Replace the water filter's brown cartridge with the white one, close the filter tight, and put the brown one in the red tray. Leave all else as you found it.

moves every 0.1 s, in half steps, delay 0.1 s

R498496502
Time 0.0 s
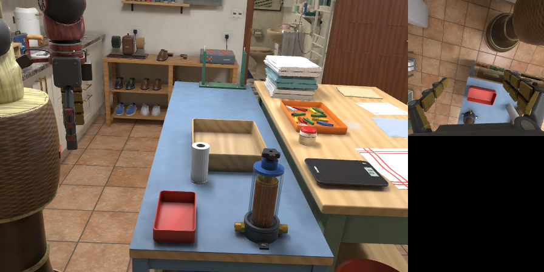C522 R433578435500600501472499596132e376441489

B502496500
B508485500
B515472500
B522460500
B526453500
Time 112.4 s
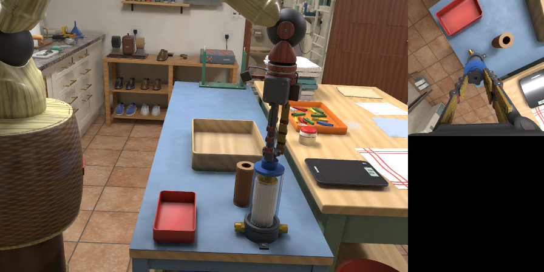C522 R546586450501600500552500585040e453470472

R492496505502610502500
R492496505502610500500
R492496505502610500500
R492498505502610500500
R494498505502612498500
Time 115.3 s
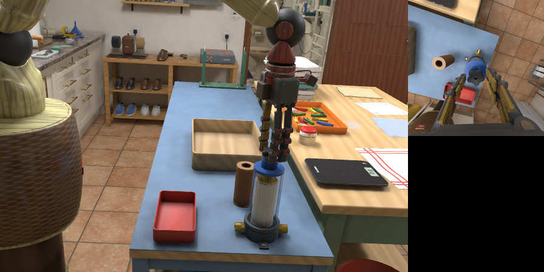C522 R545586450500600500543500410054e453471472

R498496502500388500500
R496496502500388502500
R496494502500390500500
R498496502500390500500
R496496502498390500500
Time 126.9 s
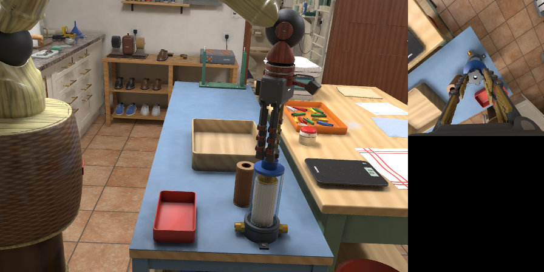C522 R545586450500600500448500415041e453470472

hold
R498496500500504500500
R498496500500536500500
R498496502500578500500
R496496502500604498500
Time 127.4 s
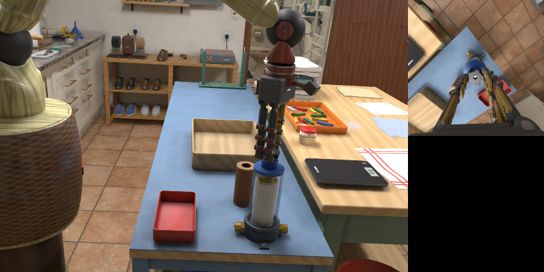C522 R545586450500600500433500425040e453471472

R496496500500612498500
R496496500500612500500
R496496500500612500500
R494496499500612498500
R494496499500612498500
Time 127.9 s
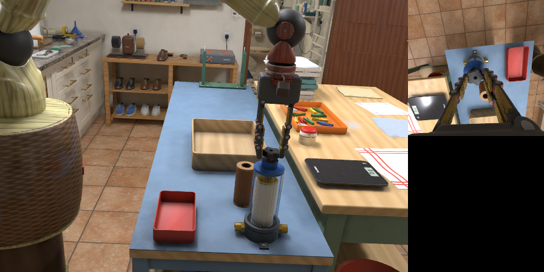C522 R545586451500600500401500516040e453470472

R492496499500612500500
R492496499500612498500
R492496499500612498500
R490496499500612500500
R490496501500612500500
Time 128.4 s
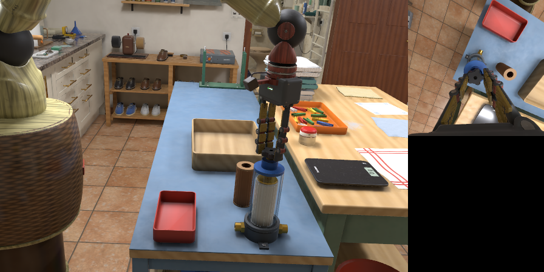C522 R546586451500600500461500592040e453470472

R490496501500612502500
R490496501500612502500
R490496503500612502500
R490496503500612502500
R490496503502612500500
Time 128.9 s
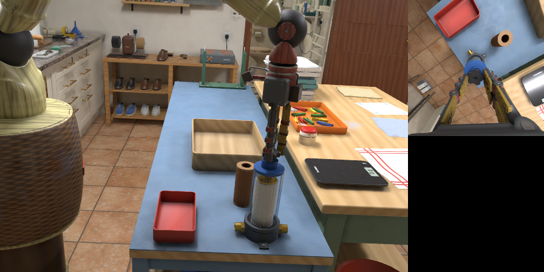C522 R546586450500600500557500582040e453470472

R490496505502612500500
R490496505502612500500
R492496505502612500500
R492496505502612500500
R494496505502612500500
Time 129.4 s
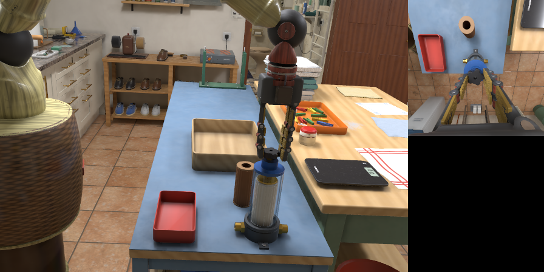C522 R546586450500600499600500495040e453470472

R494496505502612498500
R494496505502612498500
R496496506502612498500
R496496506502612498500
R495496506500608498500
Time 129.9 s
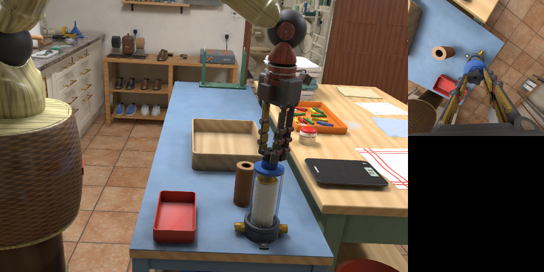C522 R545586450499600500549500413040e453471472

R496496504500574498500
R498496504500532498500
hold
hold
R498496504500502500514
hold
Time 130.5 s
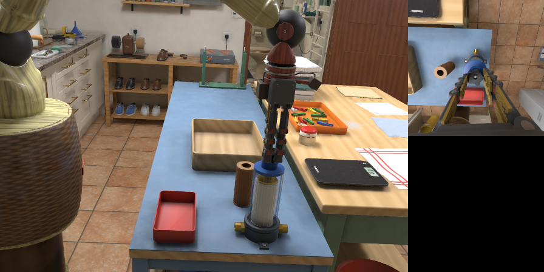C522 R545586450500600500508500400040e453471472

R498496504500500498500
hold
hold
hold
R498496500500498500500
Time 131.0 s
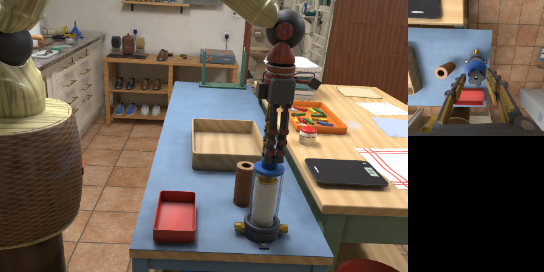C522 R545586450500600500507500400054e453471472

R498496500500464500500
R498496502500420500500
R498496504498396500500
R498496504498390500500
R496496504500390500500
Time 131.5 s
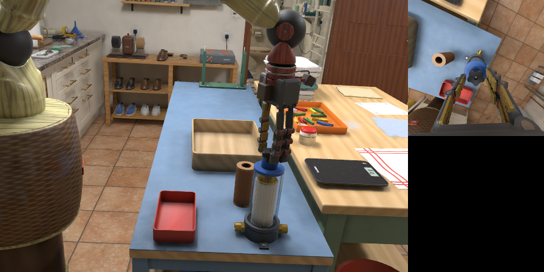C522 R545586450500600500552500415054e453471472

R496496502500390500500
R496496500500390500500
R498496502500390500500
R498496502498390500500
R496496502498388500500
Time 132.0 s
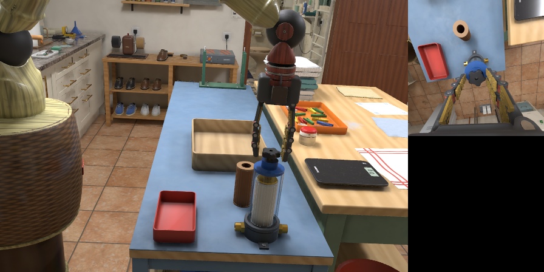C522 R545586450500600501600500498054e453471472

R496496502500388502500
R496496502500390502500
R498496502500390500500
R496496502500390500500
R496496500498390500500
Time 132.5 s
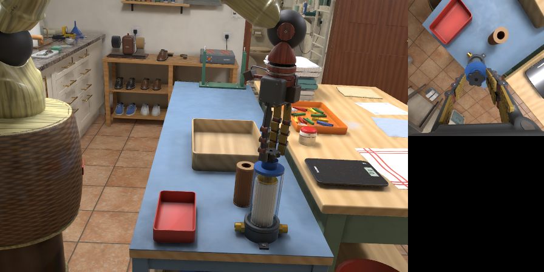C522 R545586450499600500554500584054e453471472

R496496500498390500500
R498496502500390500500
R498496502500390500500
R498496500500390500500
R498496502500390500500
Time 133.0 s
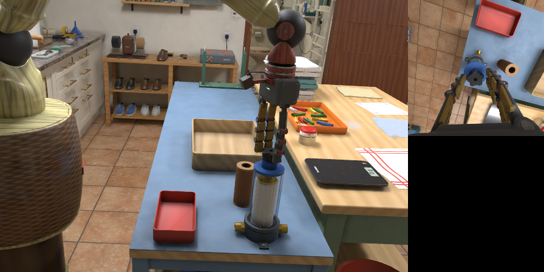C522 R545586450500600500458500591054e453471472

R498496502500390500500
R498496502498390500500
R498496502498390500500
R498496504500390500500
R496496502500390500500
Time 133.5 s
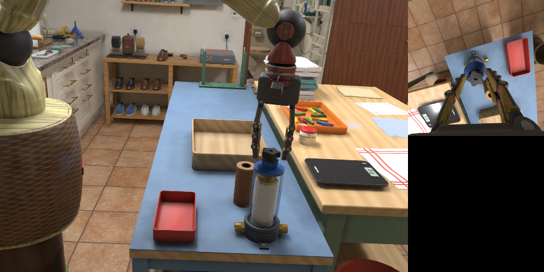C522 R545586450500600499401500513054e453471472

R496496502500390500500
R496496502500390500500
R498496504500392500500
R498496504500426500500
R498496502500468500500
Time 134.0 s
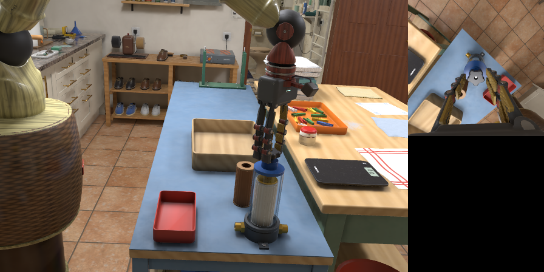C522 R545586451500600500436500423054e453471472

hold
hold
R496494502500502500474
hold
hold
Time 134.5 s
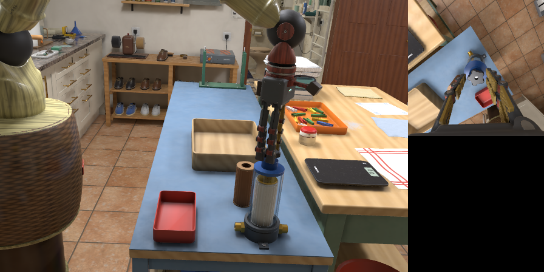C522 R545586451500600500447500415054e453471472

hold
hold
hold
hold
hold
